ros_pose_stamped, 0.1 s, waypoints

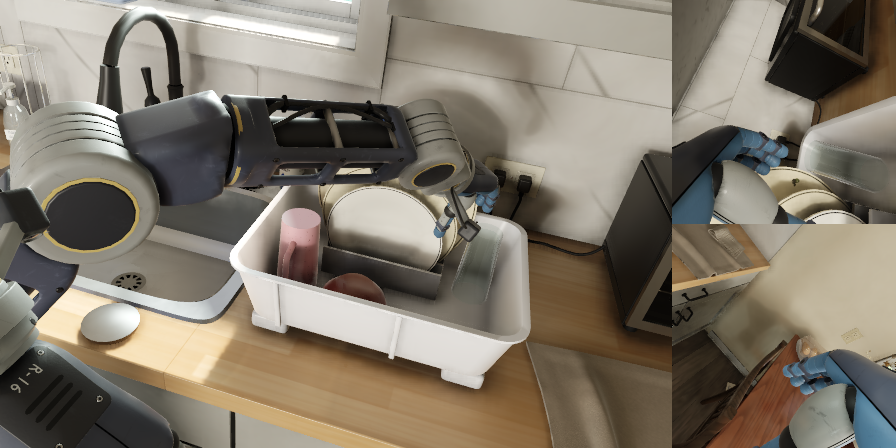R 542 100 308, 0 0 -100, 100 0 0, 81, tips 13 -10 103, 18 89 104, 3 90 105, -11 90 102. L 696 638 226, -5 36 -93, -62 -74 -25, 72, tips 13 3 105, 18 -82 105, 3 -82 105, -10 -82 102. Camera 664 -18 598, -18 82 -54, 96 28 10
right_pose: {position: {x: 0.5420, y: 0.1004, z: 0.3081}, orientation: {x: -0.707, y: -0.707, z: 0.001, w: 0.000}}
right_gripper: {position: 0.0806}
right_thumb: {thumb_x: 0.0125, thumb_y: -0.0103, thumb_z: 0.1033}
right_index: {index_x: 0.0178, index_y: 0.0890, index_z: 0.1043}
right_middle: {middle_x: 0.0033, middle_y: 0.0896, middle_z: 0.1053}
right_ring: {ring_x: -0.0106, ring_y: 0.0899, ring_z: 0.1022}
left_pose: {position: {x: 0.6964, y: 0.6379, z: 0.2255}, orientation: {x: -0.930, y: 0.319, z: 0.083, w: 0.165}}
left_gripper: {position: 0.0717}
left_thumb: {thumb_x: 0.0127, thumb_y: 0.0027, thumb_z: 0.1046}
left_index: {index_x: 0.0177, index_y: -0.0816, index_z: 0.1054}
left_middle: {middle_x: 0.0035, middle_y: -0.0816, middle_z: 0.1052}
left_ring: {ring_x: -0.0105, ring_y: -0.0821, ring_z: 0.1021}

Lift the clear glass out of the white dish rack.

right_pose: {position: {x: 0.5420, y: 0.1006, z: 0.3080}, orientation: {x: -0.707, y: -0.707, z: 0.000, w: 0.000}}
left_pose: {position: {x: 0.7190, y: 0.6878, z: 0.2053}, orientation: {x: -0.929, y: 0.320, z: 0.082, w: 0.168}}
left_gripper: {position: 0.0712}
left_thumb: {thumb_x: 0.0128, thumb_y: 0.0030, thumb_z: 0.1045}
left_index: {index_x: 0.0176, index_y: -0.0809, index_z: 0.1050}
left_middle: {middle_x: 0.0034, middle_y: -0.0817, middle_z: 0.1052}
left_ring: {ring_x: -0.0105, ring_y: -0.0819, ring_z: 0.1022}
